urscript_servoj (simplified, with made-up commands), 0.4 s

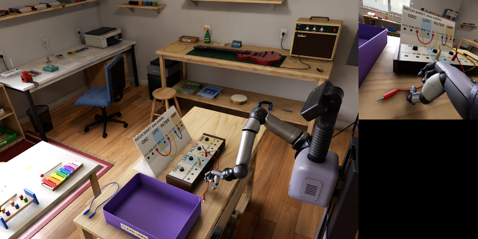R joints 115 12 51 117 42 71 -8, 502 61 46, 41 43 -80, 80 -60 9, 17, tips 13 18 91, 14 58 92, 5 37 62, -8 34 56. Torso joints 700. Base. Camera 143 1022 1068, 40 -76 -52, -90 -44 -4
servoj([2.0067, 0.2068, 0.8907, 2.0444, 0.7293, 1.2365, -0.1396])
rq_move(201)
set_thumb([0.013, 0.018, 0.091])
set_index([0.014, 0.058, 0.092])
set_middle([0.005, 0.037, 0.062])
set_ring([-0.008, 0.034, 0.056])
set_torso([0.700])
set_base([0.000, 0.000, 0.0000])

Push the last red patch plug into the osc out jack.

servoj([2.0497, 0.3279, 0.7925, 2.0796, 0.4689, 0.9172, -0.2741])
rq_move(226)
set_thumb([0.015, 0.024, 0.089])
set_index([0.015, 0.052, 0.089])
set_middle([0.005, 0.037, 0.061])
set_ring([-0.008, 0.034, 0.054])
